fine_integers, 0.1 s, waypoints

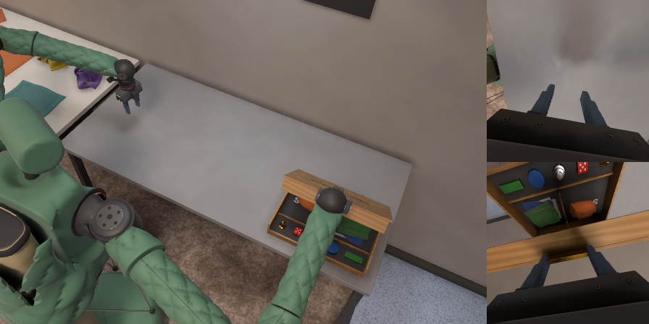R 512 -814 1095, 64 -3 -77, 5 100 0, 70. L 690 155 962, 0 0 -100, 98 -18 0, 50. Base. Camera -353 -814 2258, 58 23 -78, 42 -91 4
51186,-81364,109513,671,24458,-196,6994,68983,15494,96208,-24093,-20134,53,4989,0,0,0

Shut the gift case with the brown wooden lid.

49429,-81354,107737,740,24810,-280,5494,69002,15504,96215,-24082,-20134,115,4989,4,31,-1
